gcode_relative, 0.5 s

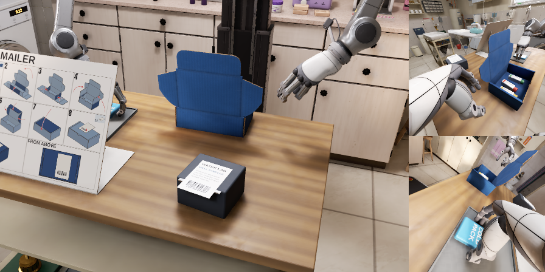R 638 -278 821, 1 1 -100, 2 100 1, 75, tips 11 5 134, 26 96 136, 7 96 135, -11 44 72. L 605 272 942, -25 -43 -87, -86 50 0, 41, tips 14 -22 134, 26 -79 136, 7 -80 135, -10 -44 72. Base. Camera 1654 340 1410, -82 -24 -51, -29 96 1

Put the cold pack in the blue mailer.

T1 G91 G1 X0.0 Y0.0 Z0.0 A0.0 B0.0 C0.0 S41.8
T1 M100 (thumb) 2.7 14.5 -0.1
T1 M100 (index) 0.0 -13.9 -0.7
T1 M100 (middle) 0.1 -11.2 0.0
